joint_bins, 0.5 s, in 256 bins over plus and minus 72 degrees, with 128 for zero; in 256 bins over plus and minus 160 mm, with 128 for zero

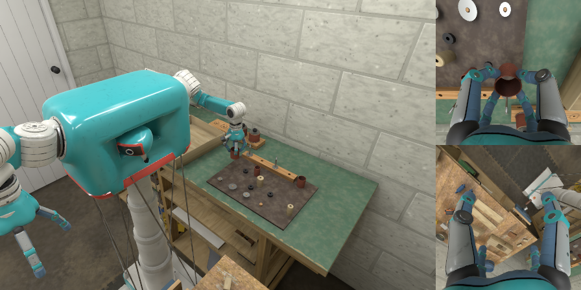R joints 85 105 -59 127 115 -101 -43, 298 -379 454, 1 -9 -100, 2 100 -9, 126, tips 0 -73 123, 72 0 123, 0 72 123, -72 0 123. L joints -42 43 23 140 51 -99 54, 131 480 129, 0 0 -100, -72 -70 0, 38, tips 0 26 122, 26 0 122, 0 -26 123, -25 0 123. Torso joints 625. Base. Camera 775 -360 901, -55 61 -58, 75 66 -1

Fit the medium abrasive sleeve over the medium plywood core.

128 128 128 128 128 128 128 255 128 128 128 128 128 128 128 128 128 128 128 128 108 129 161 106 149 139 92 47 128 128 128 128 128 128 128 128 128 128 128 128 128 128 128 128
